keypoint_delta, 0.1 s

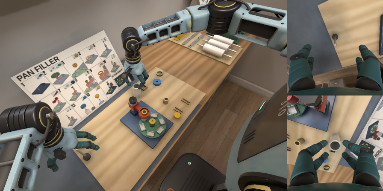R -53 494 457, 0 100 0, -92 0 39, 35, tips 19 -26 131, 19 26 131, -19 26 131, -19 -26 131. L -240 470 133, 0 100 0, 88 0 47, 112, tips 19 66 131, 19 -66 131, -19 -66 131, -19 65 131. Base. Camera 608, -3 79 61, 100 3 0

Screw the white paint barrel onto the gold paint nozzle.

R500507499496500502504500499t500500500i500500500m500500500r500500500 L500499500482501490519501510t500487500i500513500m500513500r500487500 B500500500
